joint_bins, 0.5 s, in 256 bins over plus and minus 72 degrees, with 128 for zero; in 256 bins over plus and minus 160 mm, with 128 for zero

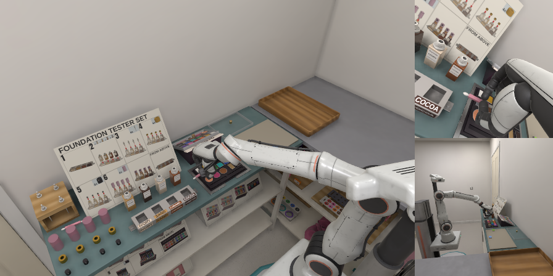R joints -18 -10 117 -37 42 26, 580 123 63, 9 -3 -100, 99 -6 9, 0, tips 24 54 155, 26 77 157, 10 61 92, -14 58 82, -30 58 74. Torso joints 296. Base. Camera -45 585 930, 60 -46 -66, -61 -79 0

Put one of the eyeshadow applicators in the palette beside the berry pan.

136 112 152 116 111 144 0 128 128 128 128 128 128 128 129 127 127 129 128 128 128 128 128 128 128 128
